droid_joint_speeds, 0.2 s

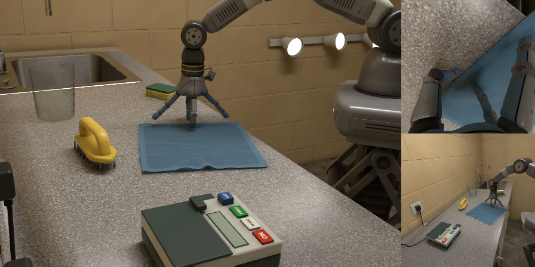R joints -17 60 67 -1 52 -100, 501 139 20, 1 0 -100, -47 88 0, 36, tips 0 -27 123, 96 0 108, 0 23 124, -96 0 109. Torso joints 319. Camera 145 1172 428, 28 -88 -38, -95 -32 4

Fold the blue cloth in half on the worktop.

[0.00, 0.00, 0.00, 0.00, 0.00, 0.00, 0.79, 0.000, 0.026, 0.004, 0.004, 0.000, 0.001, 0.000, 0.002, 0.004, -0.002, 0.000, -0.004, 0.000]
